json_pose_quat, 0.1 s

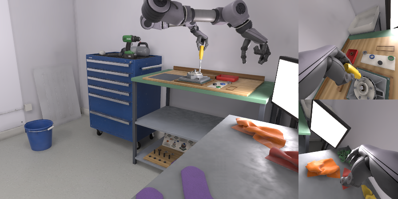R 380 -400 1120, 0 0 -100, 98 -17 0, 53, tips 15 13 124, 24 81 125, 5 81 126, -11 40 66, -27 38 59. L 454 383 1108, 0 -3 -100, -100 -7 0, 21, tips 14 -25 124, 22 -61 126, 5 -62 125, -12 -43 55, -28 -40 51. Base. Camera -215 -1330 1243, 15 95 -29, 99 -15 1
{"right": {"position": [0.380, -0.400, 1.120], "rotation": [0.001, -0.766, -0.642, 0.000], "gripper": 0.053, "thumb": [0.015, 0.013, 0.124], "index": [0.024, 0.081, 0.125], "middle": [0.005, 0.081, 0.126], "ring": [-0.011, 0.040, 0.066], "little": [-0.027, 0.038, 0.059]}, "left": {"position": [0.454, 0.383, 1.108], "rotation": [0.010, 0.730, -0.683, 0.012], "gripper": 0.021, "thumb": [0.014, -0.025, 0.124], "index": [0.022, -0.061, 0.126], "middle": [0.005, -0.062, 0.125], "ring": [-0.012, -0.043, 0.055], "little": [-0.028, -0.040, 0.051]}, "base": [0.000, 0.000, 0.000]}

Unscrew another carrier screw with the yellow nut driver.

{"right": {"position": [0.380, -0.401, 1.121], "rotation": [0.001, -0.767, -0.642, 0.000], "thumb": [0.015, 0.012, 0.124]}, "left": {"position": [0.455, 0.383, 1.110], "rotation": [0.017, 0.524, -0.851, 0.013], "gripper": 0.006, "thumb": [0.020, -0.063, 0.108], "index": [0.020, -0.042, 0.117], "middle": [0.005, -0.041, 0.113], "little": [-0.027, -0.040, 0.051]}}
